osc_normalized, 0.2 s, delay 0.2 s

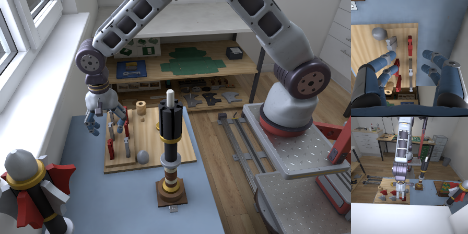R 906 -32 135, -1 0 -100, 100 1 -1, 55, tips 18 -36 146, 18 36 146, -18 36 146, -18 -35 147. Base. Camera 790 617 686, -13 -77 -63, -99 16 1

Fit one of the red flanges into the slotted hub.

[0.007, 0.000, -0.042, 0.000, 0.000, 0.000, 0.28, 0.000, 0.023, 0.000, 0.000, -0.023, 0.000, 0.000, -0.023, 0.000, 0.000, 0.024, 0.000, 0.000, 0.000, 0.000]
